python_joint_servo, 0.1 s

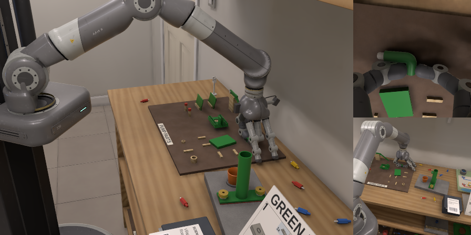R joints -36 57 -12 70 -5 65 55, 661 328 14, 0 0 -100, 63 -78 0, 11, tips 0 -20 157, 30 118 162, 0 14 159, -30 119 162. Torso joints 740. Camera 818 -793 675, -31 83 -46, 94 35 0
arm.servo_j([-0.621, 0.991, -0.214, 1.214, -0.085, 1.126, 0.958])
arm.gripper.move(0.011)
arm.move_thumb(0.000, -0.020, 0.157)
arm.move_index(0.030, 0.118, 0.162)
arm.move_middle(0.000, 0.014, 0.159)
arm.move_ring(-0.030, 0.119, 0.162)
torso.move(0.740)

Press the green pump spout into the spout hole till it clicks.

arm.servo_j([-0.622, 0.982, -0.216, 1.214, -0.090, 1.138, 0.954])
arm.gripper.move(0.000)
arm.move_thumb(0.000, -0.017, 0.157)
arm.move_index(0.030, 0.110, 0.168)
arm.move_middle(0.000, 0.009, 0.158)
arm.move_ring(-0.030, 0.111, 0.168)
